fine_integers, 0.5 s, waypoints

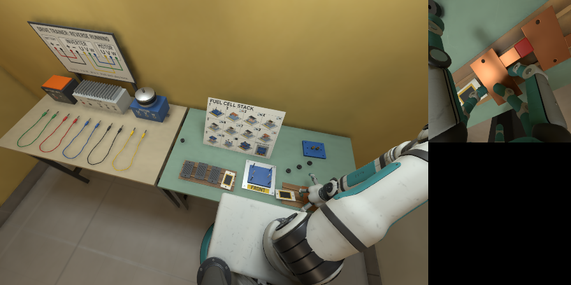R 333 -214 56, 13 0 -99, -99 -3 -13, 144, tips 0 -119 127, 35 -9 149, -3 -3 137, -69 95 130, -33 -9 149. Base. Camera 7 202 964, 50 13 -86, 25 -97 0
33280,-21418,5589,-21903,21249,-1417,14408,0,-11896,12709,3486,-927,14881,-277,-328,13681,-6869,9454,12954,-3272,-860,14879,0,0,0

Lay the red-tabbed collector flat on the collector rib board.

33391,-21528,3549,-21985,21893,-693,14254,0,-11871,12790,2410,-867,14568,-206,-170,13871,-6912,9523,12882,-2245,-801,14572,2,-1,0
